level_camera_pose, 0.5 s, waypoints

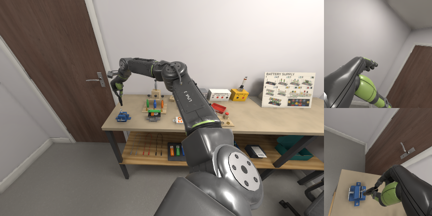R -275 333 618, 0 100 -1, -88 1 48, 3, tips 17 35 124, 16 60 125, 6 45 63, -10 43 56, -22 41 51. L -476 59 -70, -25 16 95, 90 40 17, 96, tips 15 12 123, 21 -106 124, 4 -106 125, -13 -107 122, -28 -104 102. Base. Head -53 35. Camera 1393, 0 57 82, 100 0 0
R431583404500600499412501548003t500500500i500500500m500500500r500500500l500500500 L381515233475516595590540517096t500500500i500500500m500500500r500500500l500500500 B500500500 E500500

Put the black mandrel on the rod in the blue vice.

R430586404500600500412500548000t501517494i502484494l501499500 B500500501 E501500
